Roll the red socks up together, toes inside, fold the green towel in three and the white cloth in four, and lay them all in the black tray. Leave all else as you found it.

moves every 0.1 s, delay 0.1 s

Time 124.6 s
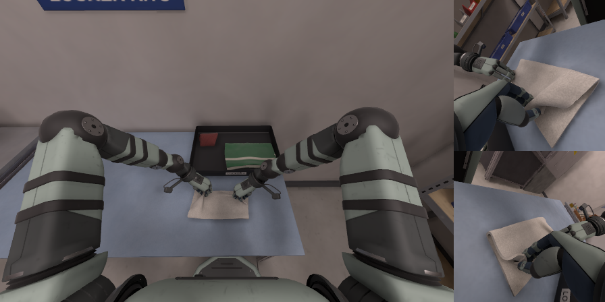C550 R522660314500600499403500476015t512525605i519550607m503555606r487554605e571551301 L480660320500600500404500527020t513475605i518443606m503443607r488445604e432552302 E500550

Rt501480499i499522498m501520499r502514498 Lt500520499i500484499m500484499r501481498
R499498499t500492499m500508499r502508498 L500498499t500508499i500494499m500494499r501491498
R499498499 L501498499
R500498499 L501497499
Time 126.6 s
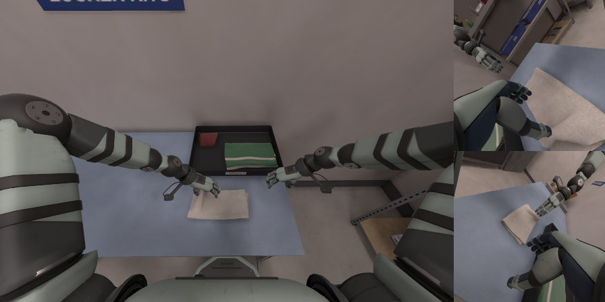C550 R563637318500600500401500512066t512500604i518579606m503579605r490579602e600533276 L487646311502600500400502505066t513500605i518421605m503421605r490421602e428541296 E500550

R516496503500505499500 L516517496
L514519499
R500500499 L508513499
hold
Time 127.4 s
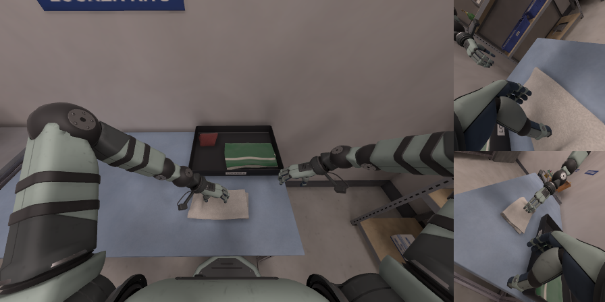C550 R569636319500600500402500519066t512500604i518579606m503579605r490579602e602533274 L494654309503600500400503502066t513500605i518421605m503421605r490421602e433547300 E500550

hold
R498499499
hold
hold
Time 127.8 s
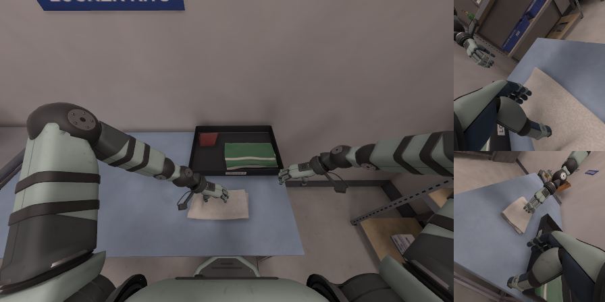C550 R569636319500600500402500519066t512500604i518579606m503579605r490579602e601533274 L494654309503600500400503502066t513500605i518421605m503421605r490421602e433547300 E500550

hold
L494497503500502498500t500498500i500503500m500504500r500504500
L487494507500504495500t500494500i500507500m500507500r500507500
L479491511500507493500t500491500i500510500m500510500r500510500
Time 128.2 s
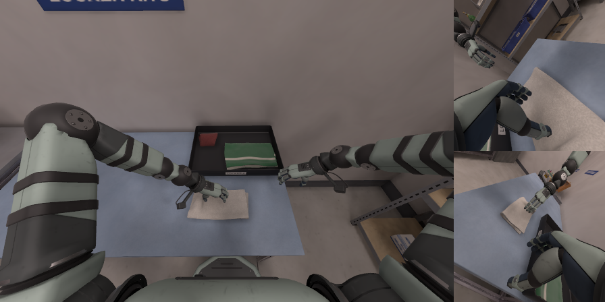C550 R569636319500600500402500519066t512500604i518579606m503579605r490579602e601533274 L492653311506600500400506504061t513498605i518424605m503424605r490424602e429547299 E500550

L473491513500509492500t500489500i500510500m500510500r500507500
R499499499 L473493515499509490500t500496500i500505500m500505500r500505500
L474497516498508490500t500497500i500504500m500504500r500504500
L475501517498508491500t500501500i500501500m500501500
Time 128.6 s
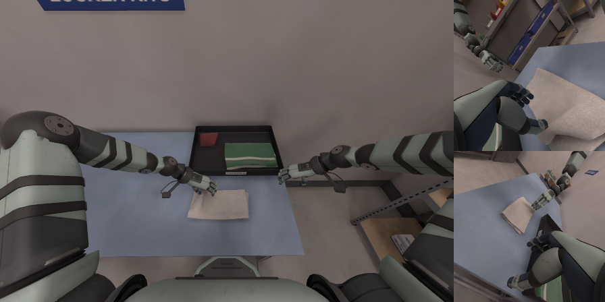C550 R569636319500600500402500519066t512500604i518579606m503579605r490579602e602533274 L482650318519598497403519516045t513490605i518433605m503433605r490432602e420551297 E500550

L477502517499508491500t500496500i500503500m500501500
L481502513499507492500t499500500i500501500m500501500
L486501509499505494500
L492501504t500494499i500503499m500502499
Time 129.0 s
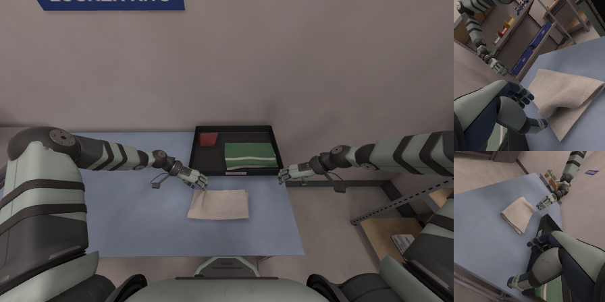C550 R569636319500600500402500519066t512500604i518579606m503579605r490579602e602533273 L474651324530595492408531525042t512489605i518435605m503434605r490434602e416560297 E500550

L498500501t500498500i500499500m500501500
L500499499500500500500i500499500m500499500
L501499499m500499500
L500500499500500499500t500502500i500498500m500498500r500499500
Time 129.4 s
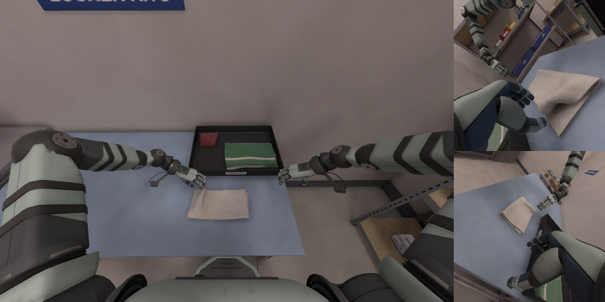C550 R569636319500600500402500519066t512500604i518579606m503579605r490579602e602533274 L473651325530595492408531525040t512487605i518435605m503434605r490434602e415560297 E500550

L499501496500498496500t500505500i500495500m500495500r500496500
L497503492499496491500t500508500i500493500m500493500r500493500
L496505489497494487500
L496506489497494485500t500504500
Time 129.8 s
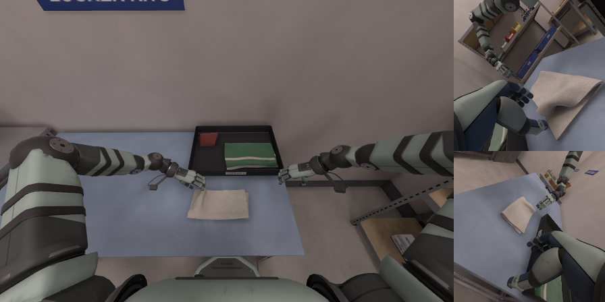C550 R569636319500600500402500519066t512500604i518579606m503579605r490579602e602533274 L473652322541591492412542520052t512493605i518428605m503428605r490428602e410566295 E500550

L496506488497493485500
L496506488498493485500
L499506490498495487500
L503508492498496490500
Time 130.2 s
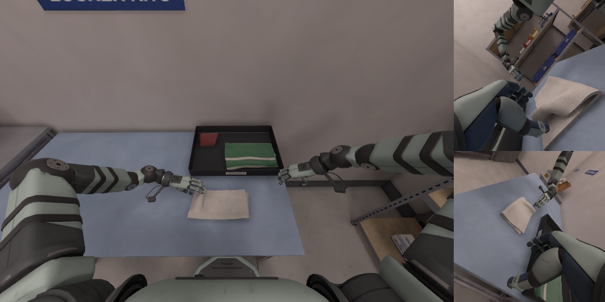C550 R569636319501600500402500519066t512500604i518579606m503579605r490579602e602533274 L472654318560580493421560510054t512494605i518428605m503427605r490427602e402578290 E500550

L509508494
L512508496500499498500
L514506497
L514503498
